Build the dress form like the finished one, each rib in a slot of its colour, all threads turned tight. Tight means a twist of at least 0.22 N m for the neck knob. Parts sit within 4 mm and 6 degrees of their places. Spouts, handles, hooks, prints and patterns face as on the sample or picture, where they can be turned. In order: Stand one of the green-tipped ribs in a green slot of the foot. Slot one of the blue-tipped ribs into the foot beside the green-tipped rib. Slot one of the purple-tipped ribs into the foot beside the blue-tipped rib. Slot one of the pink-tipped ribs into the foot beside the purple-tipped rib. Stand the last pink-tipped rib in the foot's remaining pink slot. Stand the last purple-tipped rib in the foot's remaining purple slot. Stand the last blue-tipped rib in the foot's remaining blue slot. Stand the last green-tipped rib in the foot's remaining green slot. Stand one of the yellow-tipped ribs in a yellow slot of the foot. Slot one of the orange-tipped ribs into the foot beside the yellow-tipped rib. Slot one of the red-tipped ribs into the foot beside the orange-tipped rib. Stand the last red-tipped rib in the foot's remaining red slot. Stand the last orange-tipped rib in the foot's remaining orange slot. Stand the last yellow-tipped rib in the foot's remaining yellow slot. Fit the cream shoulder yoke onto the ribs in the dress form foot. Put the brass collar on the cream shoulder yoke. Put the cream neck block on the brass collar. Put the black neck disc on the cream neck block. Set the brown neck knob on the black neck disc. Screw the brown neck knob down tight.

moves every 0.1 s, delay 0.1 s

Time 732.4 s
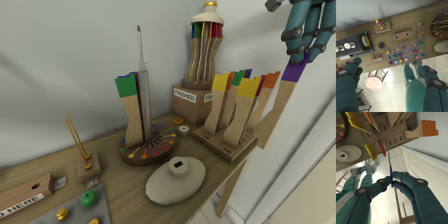C527 R565505312512599488595492529000t500492645i512507646m488507646e621448278 L405488253500600500594500533126t500575645i512426647m488426647e372448189 E481527

R455499493499509499500
R450500503499507500500
R449499512499506501500
R449500519498506500500
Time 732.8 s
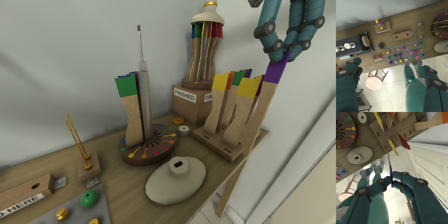C527 R547504308511598485598491516000t500492645i512507646m488507646e611447288 L405488253500600500594500533126t500575645i512426647m488426647e372448189 E481527

R450500523499505500500
R452501526500504500500e453500523
R453501527500504501500
R454501528500504501500
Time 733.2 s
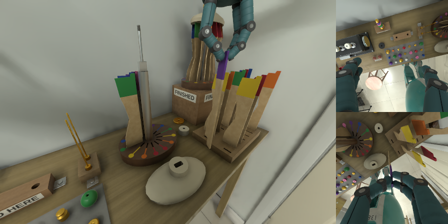C527 R525504317510598482599491509000t500492645i512507646m488507646e590448301 L405487253500600500594500533126t500575645i512426647m488426647e372448189 E481527

R454502529500503500500
R454502529500503500500
R454503528
R456503527501502500500
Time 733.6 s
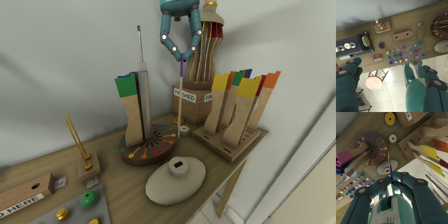C527 R505505329509598481600492504000t500492645i512507646m488507646e567450307 L405488253500600500594500533126t500575645i512426647m488426647e372448189 E481527

R459504525501502500500
R466506520
R474507515501501501500
R484508509
